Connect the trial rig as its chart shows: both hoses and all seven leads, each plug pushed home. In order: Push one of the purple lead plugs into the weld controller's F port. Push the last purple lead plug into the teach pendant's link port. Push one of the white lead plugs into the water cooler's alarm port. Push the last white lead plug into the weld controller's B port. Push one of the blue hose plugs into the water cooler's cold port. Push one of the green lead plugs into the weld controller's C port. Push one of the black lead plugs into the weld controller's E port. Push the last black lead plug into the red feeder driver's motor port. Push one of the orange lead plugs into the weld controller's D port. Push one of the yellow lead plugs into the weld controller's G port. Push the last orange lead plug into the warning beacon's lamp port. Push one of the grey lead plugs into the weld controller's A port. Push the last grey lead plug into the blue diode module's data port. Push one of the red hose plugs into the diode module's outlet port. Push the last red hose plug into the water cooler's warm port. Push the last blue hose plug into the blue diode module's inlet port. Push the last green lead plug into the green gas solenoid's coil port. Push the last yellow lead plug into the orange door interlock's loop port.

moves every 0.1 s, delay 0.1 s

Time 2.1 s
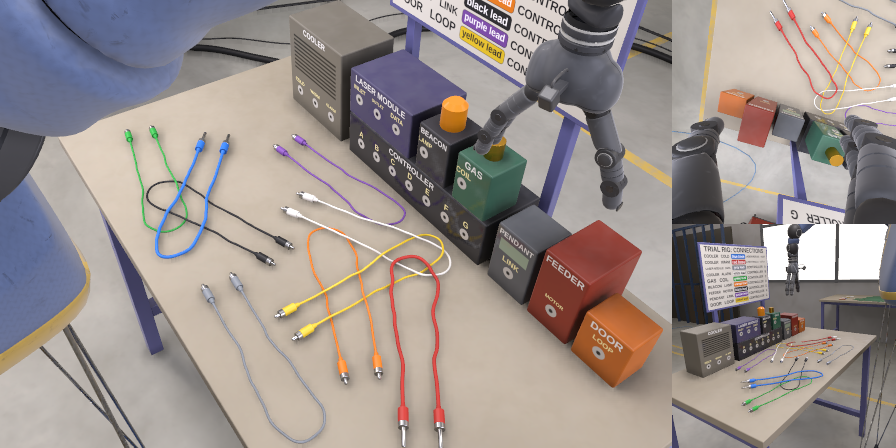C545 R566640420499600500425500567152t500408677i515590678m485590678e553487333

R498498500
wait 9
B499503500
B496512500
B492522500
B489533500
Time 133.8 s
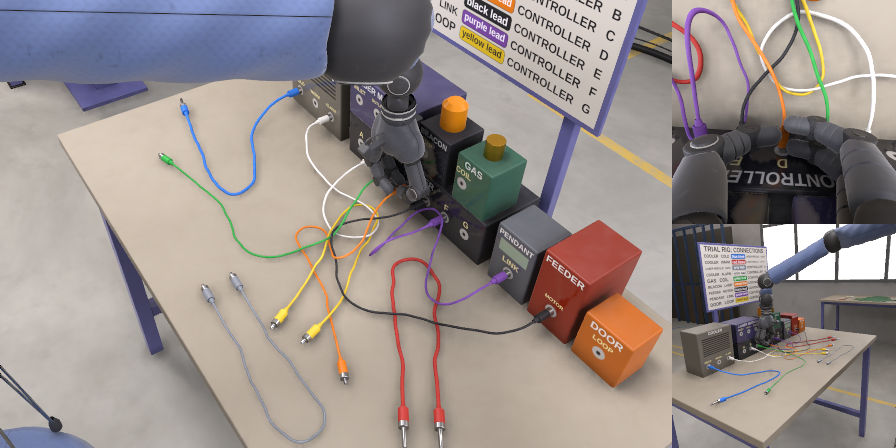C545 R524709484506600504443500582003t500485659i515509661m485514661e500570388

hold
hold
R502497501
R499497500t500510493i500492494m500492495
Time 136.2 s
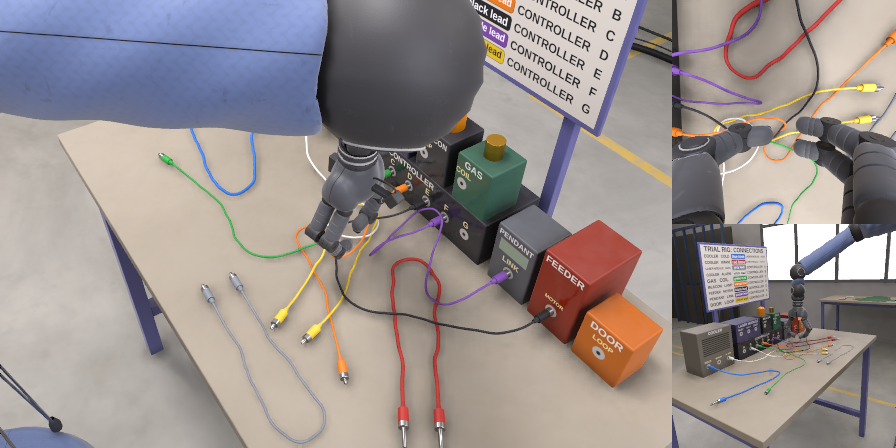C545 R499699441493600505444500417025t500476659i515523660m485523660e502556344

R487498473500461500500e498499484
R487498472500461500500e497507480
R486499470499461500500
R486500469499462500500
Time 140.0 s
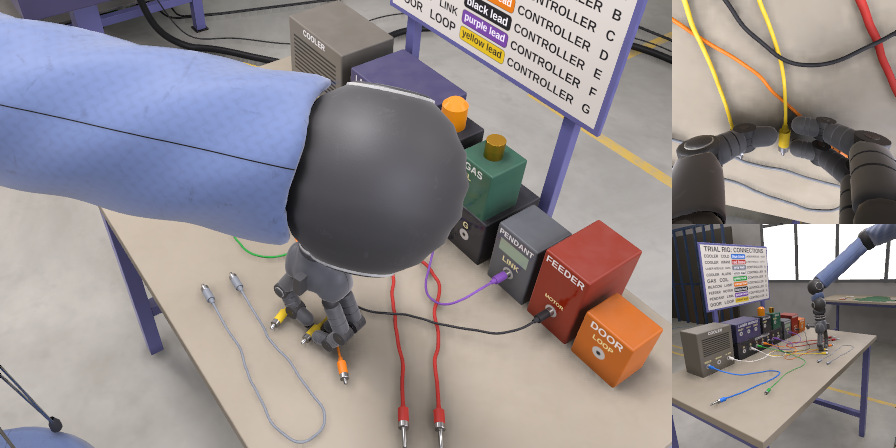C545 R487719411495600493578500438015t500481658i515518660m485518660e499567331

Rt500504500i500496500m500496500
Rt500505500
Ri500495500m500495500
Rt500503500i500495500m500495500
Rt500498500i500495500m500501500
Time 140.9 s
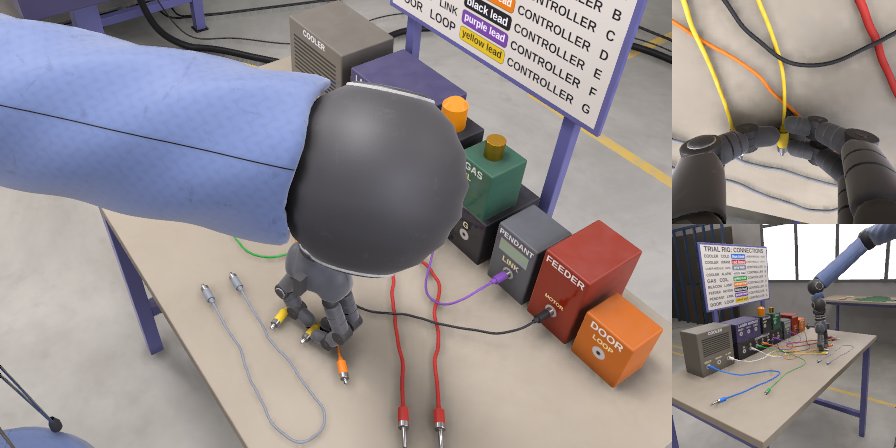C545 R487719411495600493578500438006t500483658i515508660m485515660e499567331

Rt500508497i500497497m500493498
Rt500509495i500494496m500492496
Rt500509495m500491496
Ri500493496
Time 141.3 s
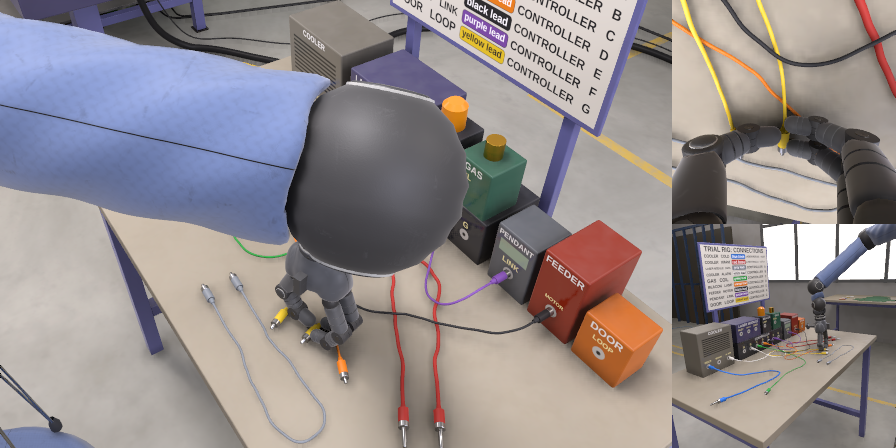C545 R487718411495600493578500438004t500485658i515510660m485514660e499567331

Rt500510495
Rm500490496
Rt500510494m500490495
Rt500512494i500491495m500489495
Rt500513493i500490494m500488494
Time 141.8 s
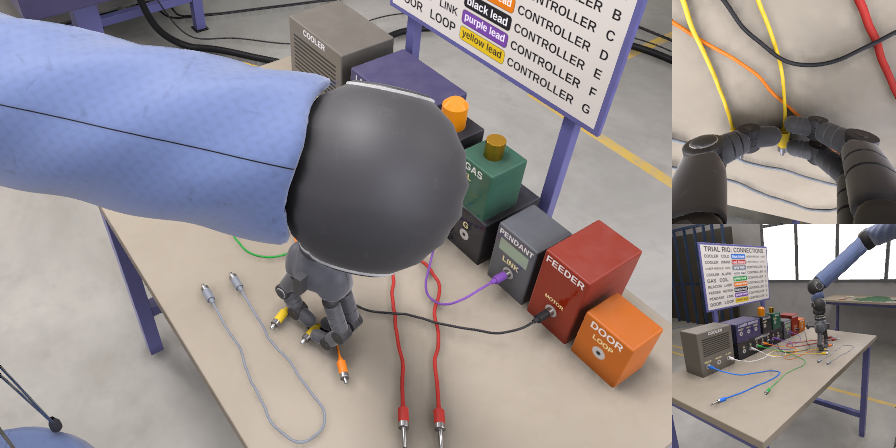C545 R487718411495600493578500438004t500485658i515510660m485514661e499567331

R499494500
R499487500500501500500m500487494
R499480501500506500500t500513492
R500476501500512500500
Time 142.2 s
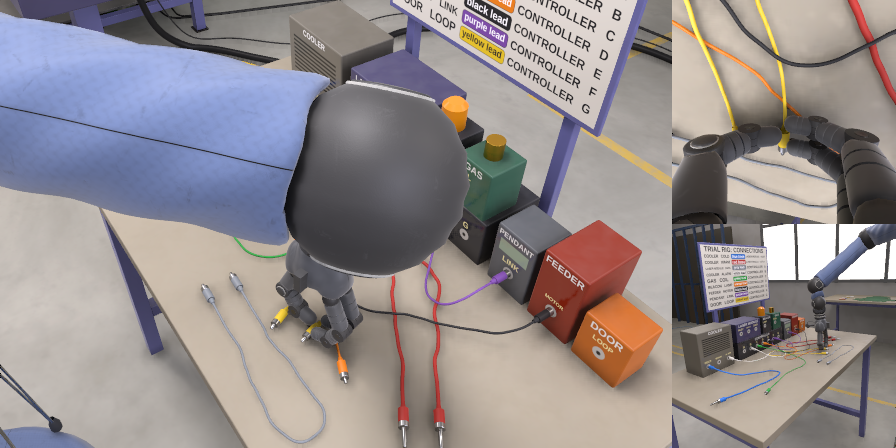C545 R487715412494600493577500436004t500486659i515510661m485514661e499565329

R504474503500520500500
R508473506500528500500
R512474509500534500500e498493492
R515476511500538500500e499493496
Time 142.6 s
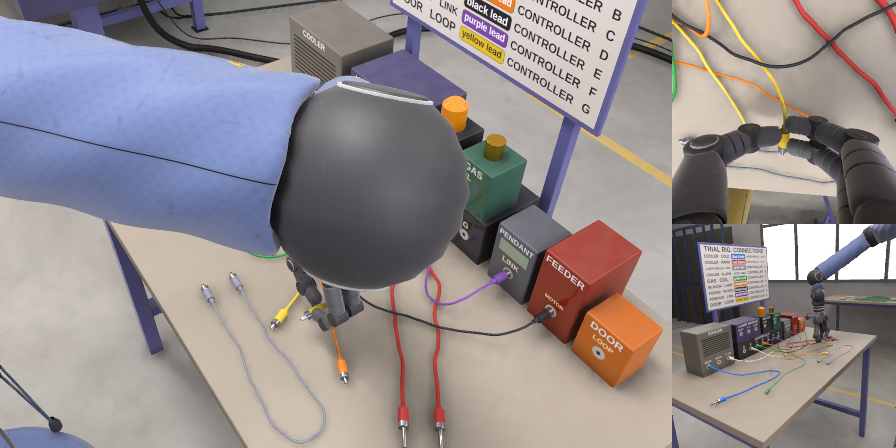C545 R490704414493600496550500413004t500486659i515510661m485514661e498562324

R517480512500539500500
R518484513500539500500
R518487513500540501500
R519491514500540500500
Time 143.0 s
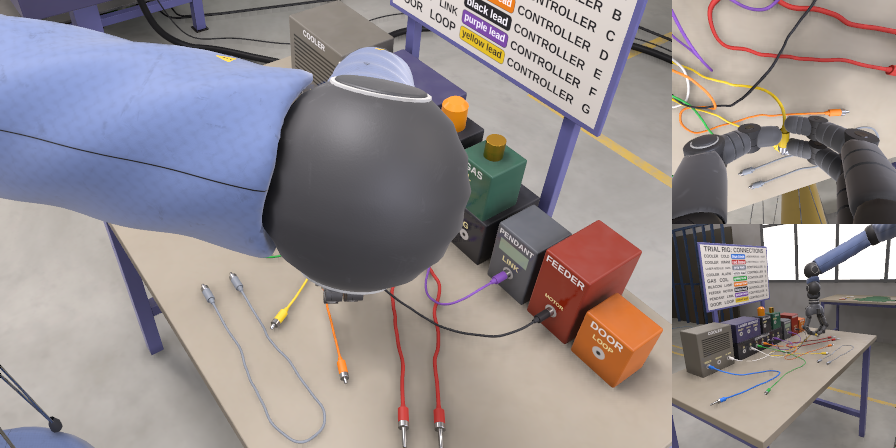C545 R499696419491600501491500400004t500486659i515510661m485514661e497561323

R519494514500539500500e501502504
R518496514500539500500e502502507
R519498514500540499500e502502507
R518500514500539499500
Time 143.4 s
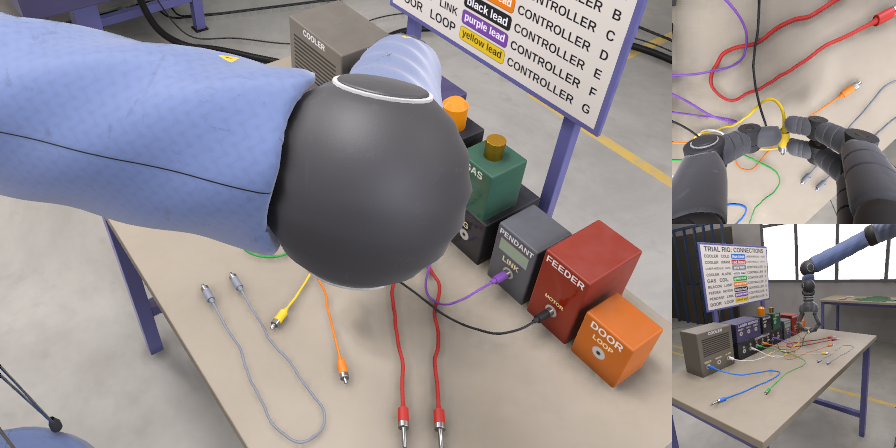C545 R508694426492600505435499424004t500486659i515510661m485514661e498562325

R519501514501539499500
R519503513501540499500
R519504513500540500500
R519505515500540499500e503509515
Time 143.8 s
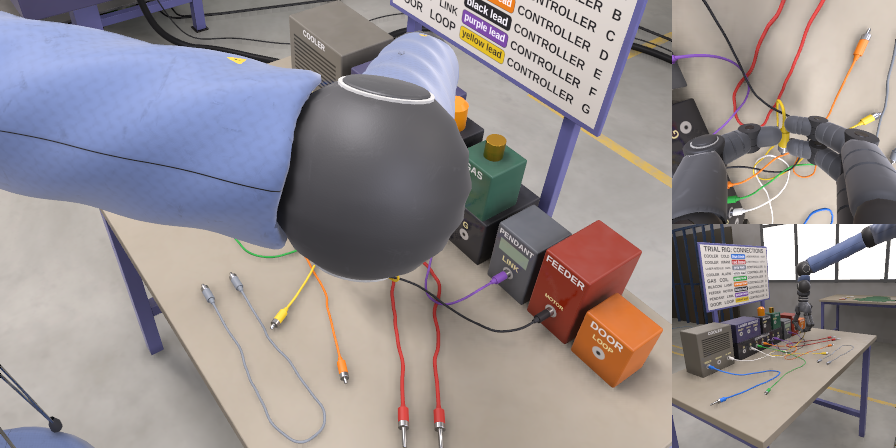C545 R517696432497600508403499477004t500486659i515510661m485514661e499565329

R519507515500539499500e503508516
R520508515501539499500e503510518
R521509515501539499500e503512520
R521511514500537499500e503513523
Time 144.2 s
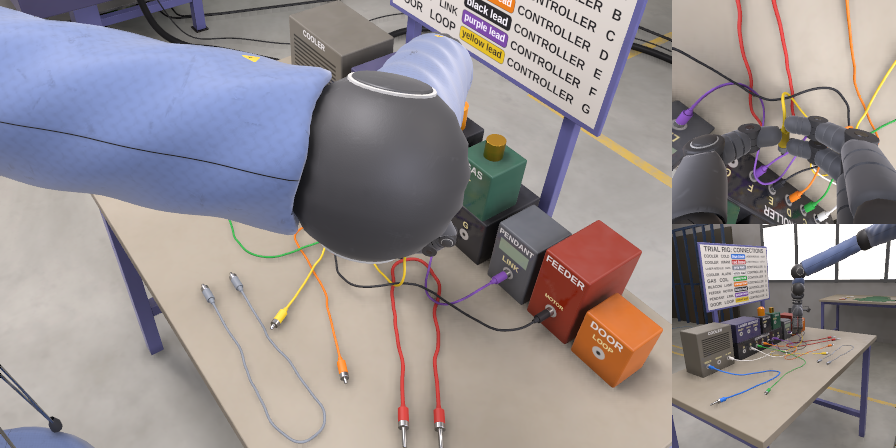C545 R527700439503600508407499537004t500486659i515510661m485514661e500569337

R519510514500532499500e503512525
R517510513500528499500
R515510511500521499500
R513508510501514499500
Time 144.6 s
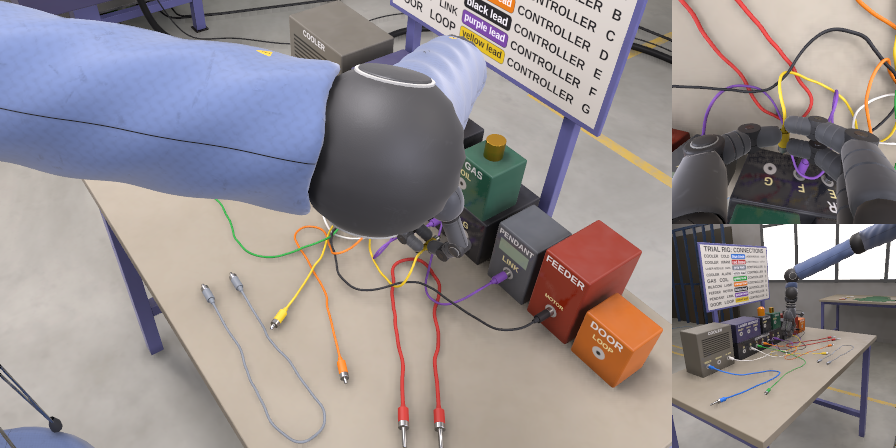C545 R536706445506600505434500575004t500486659i515510661m485514661e501574347

R509505506501507499500
R504504503
R501501502
hold
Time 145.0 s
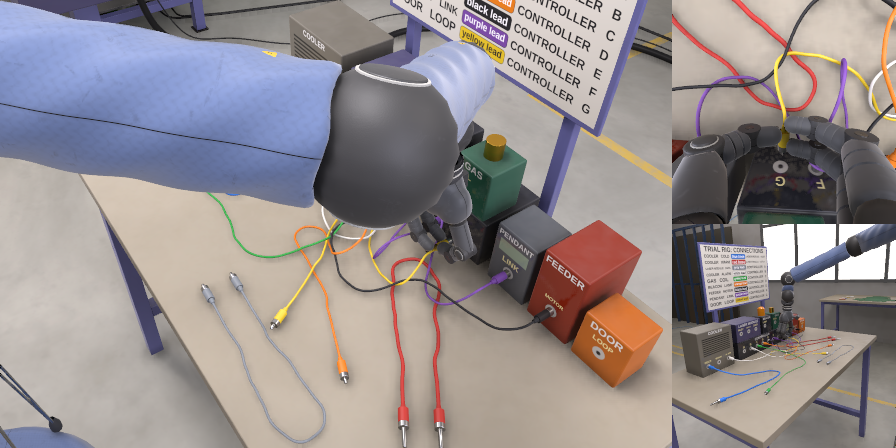C545 R539709448507600505442500581004t500486659i515510661m485514661e501576350

hold
hold
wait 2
R498498499
hold
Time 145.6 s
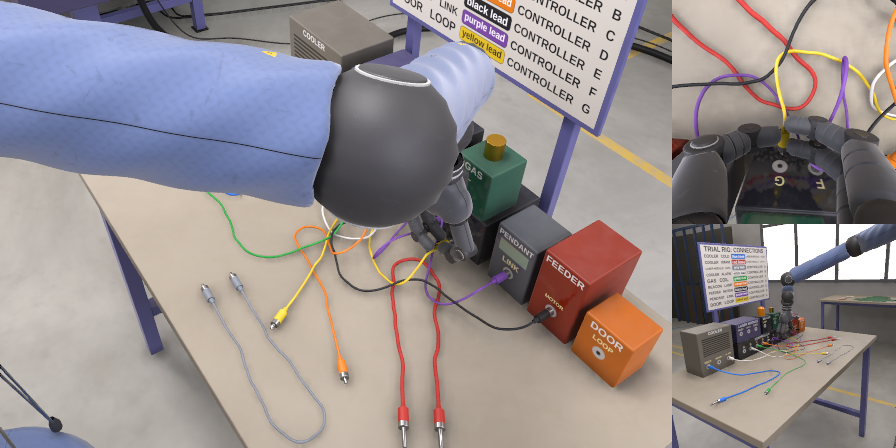C545 R540709448507600506441500581004t500486659i515510661m485514661e501576350

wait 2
R499498500
R500498500500501500500
R502497502
R503497503500501500500
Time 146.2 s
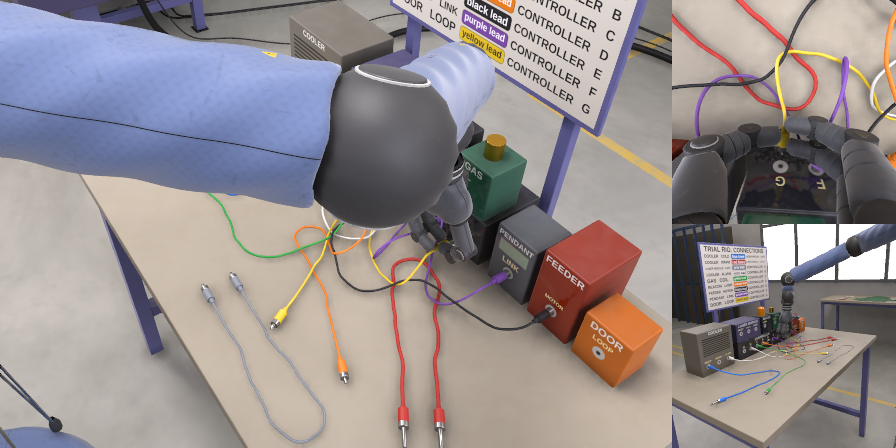C545 R540709448507600505442500582004t500486659i515510661m485514661e501576350

R503497503
R503498503500501500500
R503498503500502500500
R503498502
